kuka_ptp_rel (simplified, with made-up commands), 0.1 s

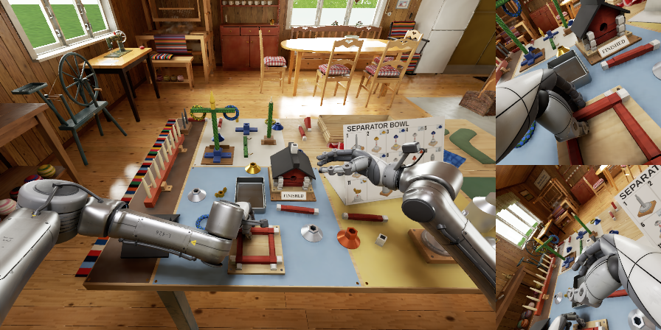R joints 16 48 -9 128 59 -49 90, 616 -205 276, 15 95 -27, 96 -20 -17, 33, tips 14 26 134, 26 75 135, 7 75 136, -11 44 71. L joints 65 37 -94 113 19 -68 113, 587 -6 31, 1 -20 -98, -100 1 -1, 28, tips 15 -28 134, 26 -71 136, 7 -72 136, -11 -46 63. Torso joints 713. Base. Head 0 38. Camera 142 -1 645, 79 0 -61, 0 -100 0

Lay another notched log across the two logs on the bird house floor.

L: SET_ring({ring_x 0.0, ring_y 0.7, ring_z 2.1})
